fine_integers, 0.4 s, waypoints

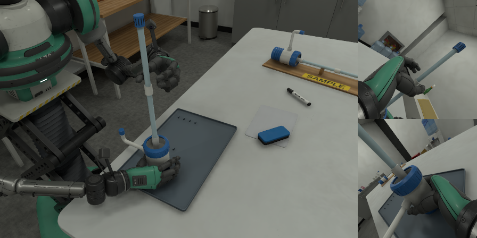R 491 34 46, -16 94 -28, 98 18 4, 79, tips 15 4 126, 21 99 126, 4 97 126, -12 98 122, -28 98 105. L 495 23 334, 6 -100 4, -99 -6 -15, 46, tips 15 -16 124, 24 -77 125, 6 -77 125, -10 -40 66, -22 -39 59. Base. Camera 858 -426 667, -42 66 -63, 86 51 -4
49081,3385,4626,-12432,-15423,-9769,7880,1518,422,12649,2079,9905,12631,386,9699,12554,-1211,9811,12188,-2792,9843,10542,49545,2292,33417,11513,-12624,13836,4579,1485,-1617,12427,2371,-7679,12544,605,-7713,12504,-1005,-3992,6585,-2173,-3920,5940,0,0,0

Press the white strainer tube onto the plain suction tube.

49091,3397,4621,-12433,-15426,-9770,7332,1458,425,12546,2100,9594,12664,388,9579,12554,-1211,9501,12188,-2791,9616,10657,49298,6669,31811,11517,-12624,13837,4579,1504,-1621,12390,2371,-7694,12522,602,-7648,12486,-1007,-3996,6602,-2150,-3921,5943,5,-8,-3
